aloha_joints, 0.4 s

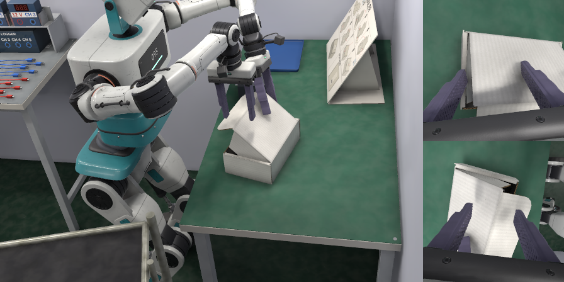R joints 115 26 -95 103 -70 90 -9, 417 -75 200, 6 0 -100, -99 9 -6, 70. L joints 95 39 -87 111 -94 72 -104, 478 58 141, 26 -31 -91, -1 -95 32, 90. Torso joints 303. Base. Camera 814 -1303 1118, -29 73 -61, 95 28 -12
[1.665, 0.672, -1.521, 1.942, -1.633, 1.257, -1.807, 0.71, 2.003, 0.461, -1.663, 1.798, -1.228, 1.573, -0.162, 0.54, 0.303, 0.000, 0.000, 0.000]

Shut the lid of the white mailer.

[1.665, 0.672, -1.522, 1.942, -1.632, 1.259, -1.810, 0.70, 1.985, 0.427, -1.684, 1.799, -1.235, 1.546, -0.041, 0.55, 0.303, 0.000, 0.000, 0.000]
